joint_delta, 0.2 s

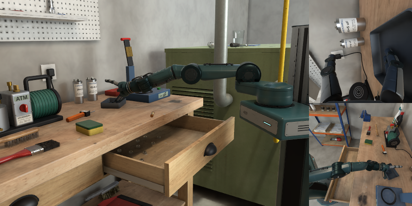R joints 72 -47 82 29 -108 17 -67, 690 -472 950, 72 -64 -26, -19 17 -97, 106, tips 0 -64 122, 10 59 124, -10 59 124. Torso joints 639. Camera 699 931 1203, -17 -96 -22, -98 18 -2

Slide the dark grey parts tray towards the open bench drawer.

R641326485536494534520500t500500500i500508497m500509496
